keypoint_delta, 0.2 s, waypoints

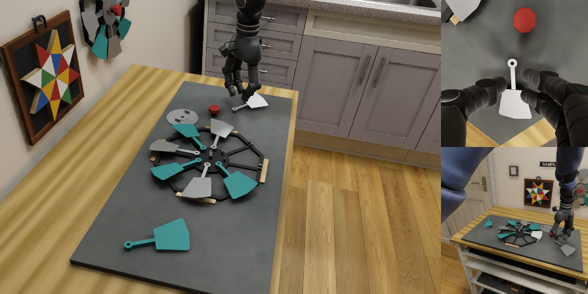R 96 530 956, 1 100 2, -55 -1 84, 19, tips 0 -22 177, 15 20 178, -15 20 178. Base. Camera 609, 4 61 79, 100 -7 0

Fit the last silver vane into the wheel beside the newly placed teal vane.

R502502503500499496494499504t500500500i500500500m500501500
